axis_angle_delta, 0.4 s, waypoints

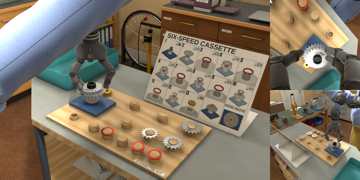R 674 -374 126, 1 0 -100, -25 97 0, 72, tips 0 -48 175, 15 46 175, -15 46 175. Base. Camera -314 -760 691, 85 19 -49, 23 -97 1

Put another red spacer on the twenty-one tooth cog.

position: -11.7 -7.8 -2.3; rotation: -0.01 0.06 1.00 12.4; gripper: 5.1; thumb: 0.0 1.0 -1.3; index: 0.0 -1.2 -1.5; middle: 0.0 -1.2 -1.5
base: 0.0 0.0 0.0
